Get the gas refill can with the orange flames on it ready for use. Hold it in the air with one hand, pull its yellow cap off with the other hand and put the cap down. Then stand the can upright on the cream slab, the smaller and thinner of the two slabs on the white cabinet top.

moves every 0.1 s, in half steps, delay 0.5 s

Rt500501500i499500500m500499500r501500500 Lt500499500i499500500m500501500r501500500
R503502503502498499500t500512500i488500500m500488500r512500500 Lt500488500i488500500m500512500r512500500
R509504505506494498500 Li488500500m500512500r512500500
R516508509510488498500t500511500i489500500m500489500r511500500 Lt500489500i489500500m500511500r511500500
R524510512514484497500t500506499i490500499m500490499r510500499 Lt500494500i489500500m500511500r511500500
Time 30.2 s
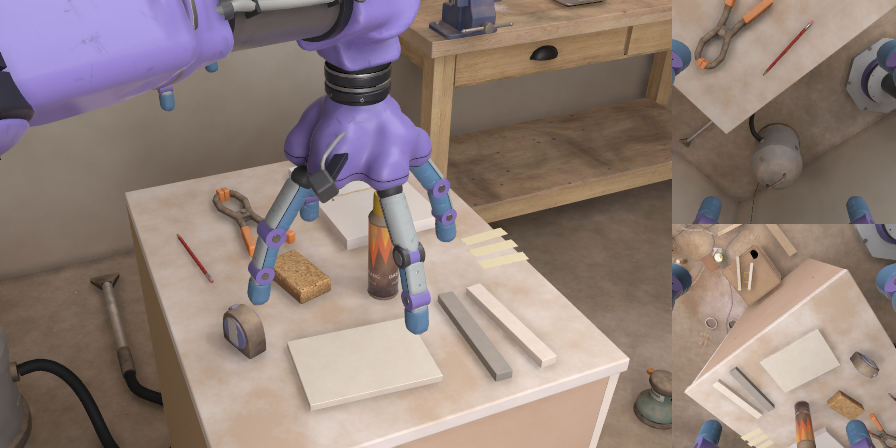C533 R503614413500600500452500588195t500390679i609500679m500609679r391500679 L421616543500600500548500412195t500610679i610500679m500390679r390500679

R528514517519478495500t500505500i489500500m500489500r511500500 Lt500495500i489500500m500511500r511500500
R530518522523474493500t500505500i489500500m500489500r511500500 Lt500495500i489500500m500511500r511500500
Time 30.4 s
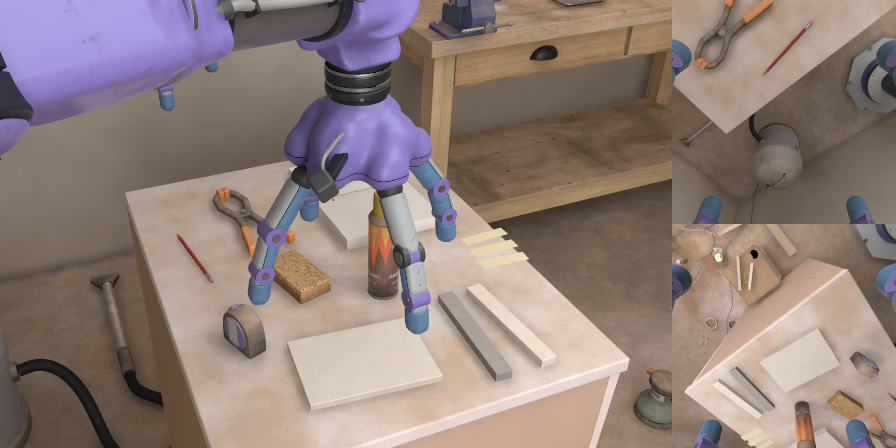C533 R503614414500600501452500588194t500393679i606500679m500606679r394500679 L421616543500600500548500412194t500607679i607500679m500393679r393500679

R531520524526472494500t500506500i488500500m500488500r512500500 Lt500494500i489500500m500511500r511500500
R529522525526474494500t500508500i489500500m500489500r511500500 Lt500493500i489500500m500511500r511500500
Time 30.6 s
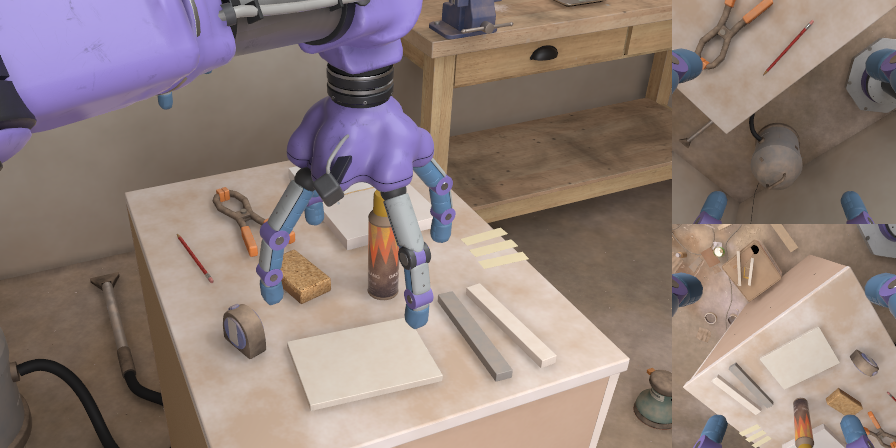C533 R504615415501600504448497586175t500402679i597500679m500597679r403500679 L421616543500600500548500412176t500598679i598500679m500402679r402500679

R527524526526474494500t500508500i489500500m500489500r511500500 Lt500492500i489500500m500511500r511500500
R523524525525474492500t500509500i489500500m500489500r511500500 Lt500491500i489500500m500511500r511500500
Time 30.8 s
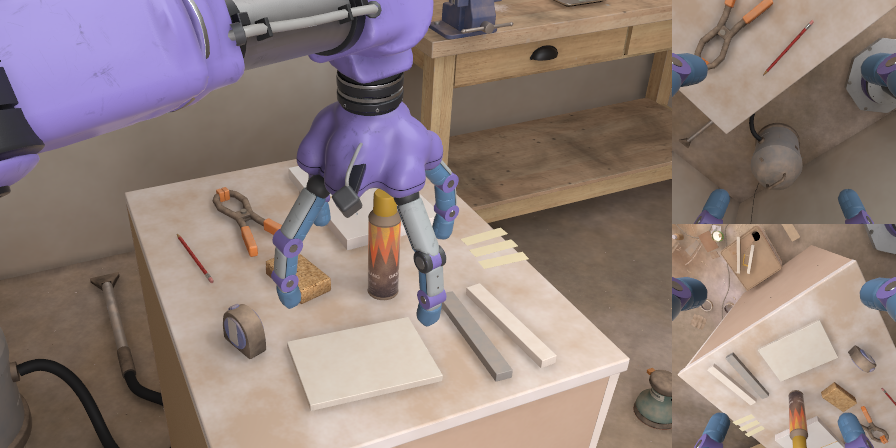C533 R507616417502599510442493581165t500406679i591500679m500591679r409500679 L421616543500600500548500412166t500594679i591500679m500409679r409500679

R521526526527474492500t500509500i495500500m500495500r505500500 Lt500491500i488500500m500512500r512500500
R517526526528474493500t500509500i495500500m500495500r505500500 Lt500491500i488500500m500512500r512500500
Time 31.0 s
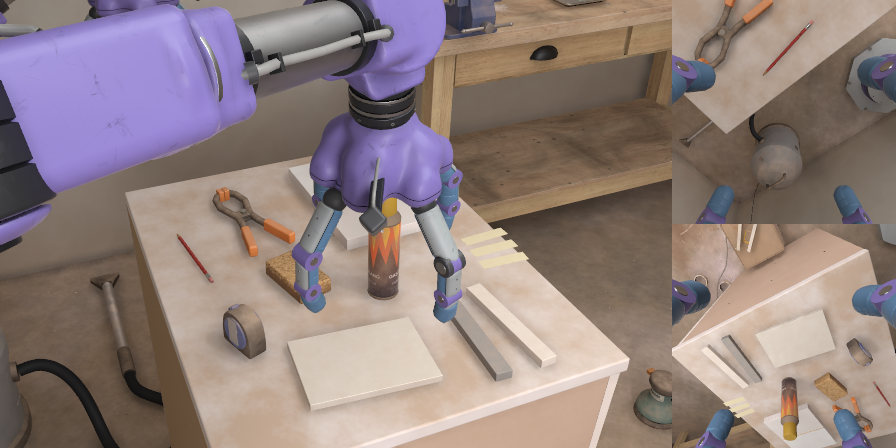C533 R511618420502598520433487573156t500409679i585500679m500585679r415500679 L421616543500600500548500412157t500591679i585500679m500415679r415500679

R517528526528474493500t500509500 Lt500491500i488500500m500512500r512500500
R515528526529476491500t500499500i495500500m500495500r505500500 Lt500491500i488500500m500512500r512500500
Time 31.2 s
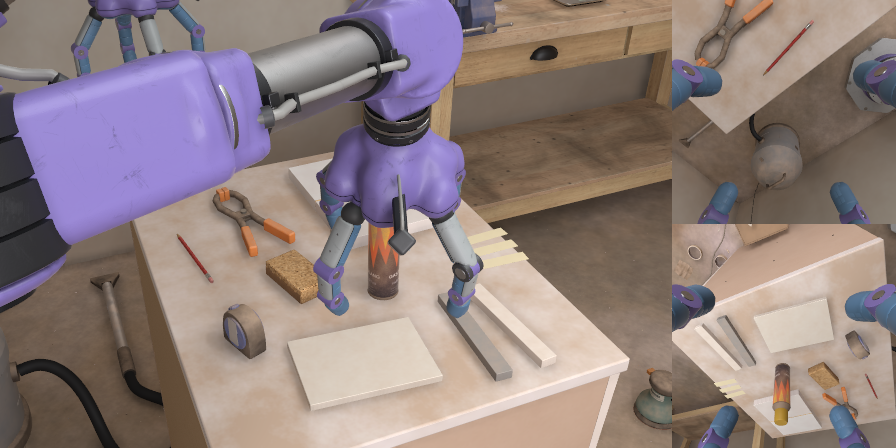C533 R513621423502596529426482565144t500414679i578500679m500578679r422500679 L421616543500600500548500412145t500586679i578500679m500422679r422500679

R510528526529478491500t500508500i483500498m500483498r517500498 Lt500489500i488500500m500512500r512500500
R510530524529478491500t500503500i495500500m500495500r505500500 Lt500488500i488500500m500512500r512500500
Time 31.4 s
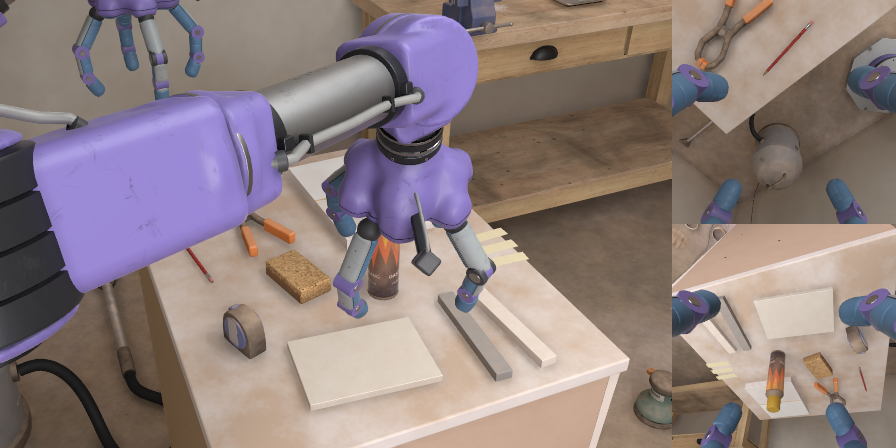C533 R516623426501593538420478555133t500420679i572500679m500572679r428500679 L421616543500600500548500412133t500580679i572500679m500428679r428500679

R508532527530478490500t500514499i486500498m500486498r514500498 Lt500488500i489500500m500511500r511500500
R508532525530480488500t500501500i509500501m500509501r491500501 Lt500488500i494500500m500506500r506500500
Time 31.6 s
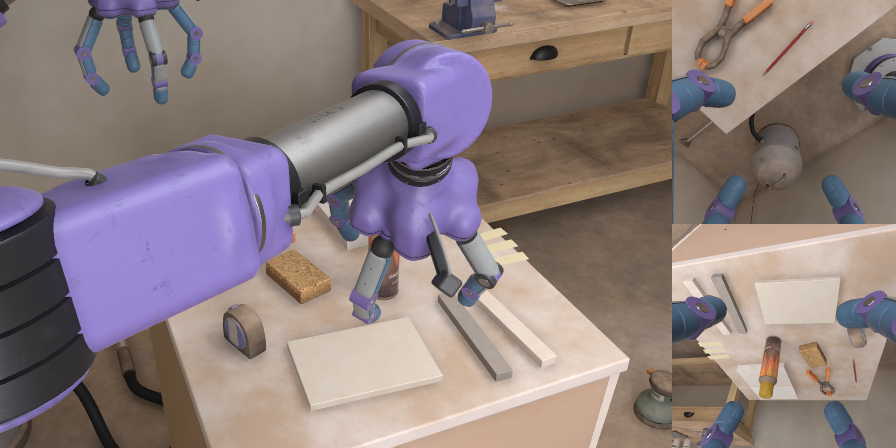C533 R517626429499588547414475545126t500425679i571500679m500571679r429500679 L421616543500600500548500412120t500575679i565500679m500435679r435500679

R508532525530482488500t500499500 Lt500487500i496500500m500504500r504500500
R505534524532484488500 Lt500497499i495500499m500505499r505500499
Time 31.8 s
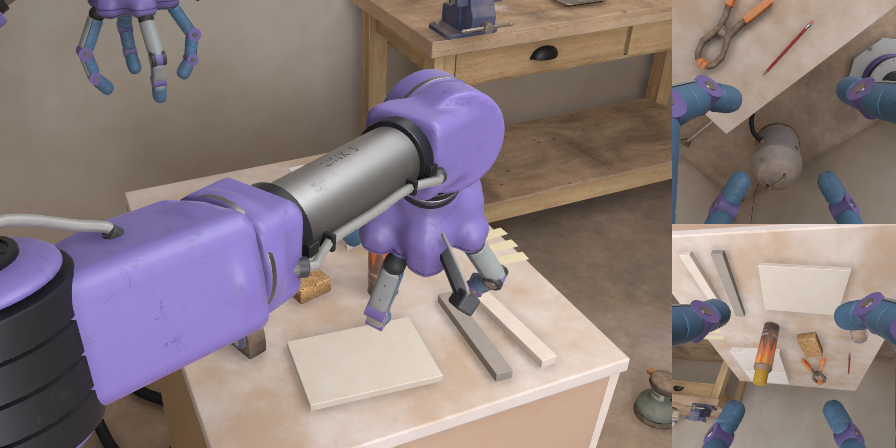C533 R518629432497583556410474534121t500426679i566500679m500566679r434500679 L421616543500600500548500412107t500569679i558500679m500442679r442500679

R505536524533484485500 Lt500491497i484500495m500516495r516500495
R506536521532488483500t500499500 Lt500496499i495500499m500505499r505500499
